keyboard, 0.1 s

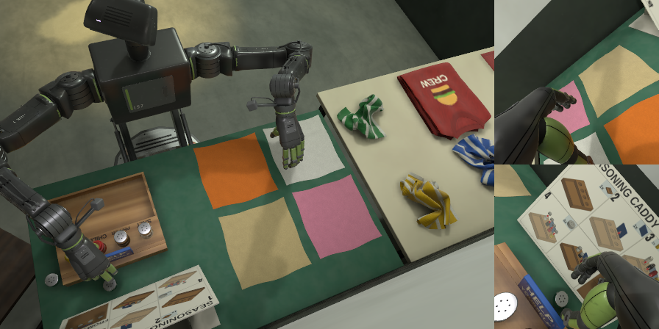R -284 1081 197, -1 100 1, 69 1 -72, 49, tips 15 15 124, 24 79 126, 6 78 126, -9 40 66, -21 39 60. L 220 1011 555, 0 100 0, -38 0 93, 96, tips 15 12 123, 21 -106 124, 4 -106 125, -13 -107 122, -28 -104 102. Base. Camera 1216, 10 89 44, 99 -11 0

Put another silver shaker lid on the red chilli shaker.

R> a1 f1 s5 q4
